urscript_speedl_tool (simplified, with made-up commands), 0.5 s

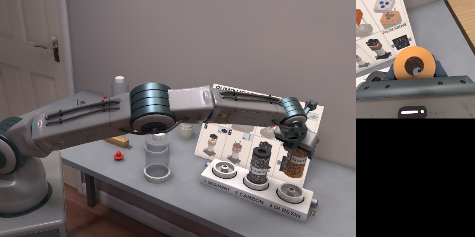R 402 495 835, 46 75 47, 72 0 -70, 56. Base. Camera 1497, 2 44 90, 100 -6 0

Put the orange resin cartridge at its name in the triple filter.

speedl(in_tool([-0.059, 0.010, 0.072, -0.05, 0.00, 0.06]), a=5)
rq_move(148)
set_base([0.000, 0.000, 0.000])
